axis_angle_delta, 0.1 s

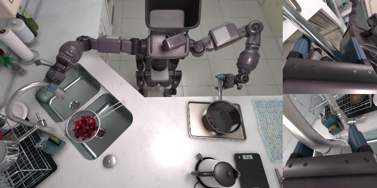R 631 -711 1256, 78 -52 -34, -62 -68 -39, 75. L 505 342 1040, 15 -99 -5, -68 -14 72, 75. Camera 1036 -215 2044, -41 1 -91, 2 100 1

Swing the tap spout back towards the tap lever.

right position: -2.2 -3.4 0.0; rotation: 0.05 -0.05 1.00 4.4; gripper: 7.5
left position: 0.0 0.0 -0.3; rotation: 0.00 1.00 0.02 1.1; gripper: 7.5
